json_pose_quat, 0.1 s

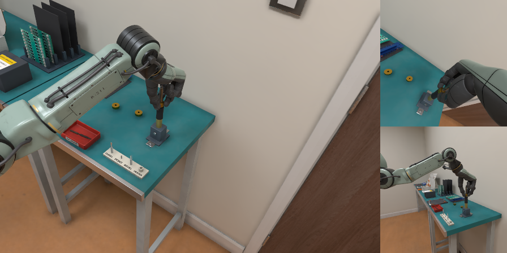R 614 -299 151, 0 1 -100, 94 -33 0, 9, tips 19 41 148, 31 70 150, 8 68 149, -14 50 69. Camera -31 -483 702, 72 10 -69, 25 -96 13
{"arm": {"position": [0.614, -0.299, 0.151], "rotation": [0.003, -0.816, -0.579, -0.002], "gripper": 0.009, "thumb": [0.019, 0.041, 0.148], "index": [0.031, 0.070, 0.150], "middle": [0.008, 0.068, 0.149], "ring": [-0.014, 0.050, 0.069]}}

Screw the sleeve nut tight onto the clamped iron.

{"arm": {"position": [0.615, -0.298, 0.151], "rotation": [-0.001, -0.890, -0.456, 0.000], "gripper": 0.000, "thumb": [0.023, 0.060, 0.142], "index": [0.029, 0.058, 0.146], "middle": [0.007, 0.061, 0.145], "ring": [-0.014, 0.051, 0.067]}}
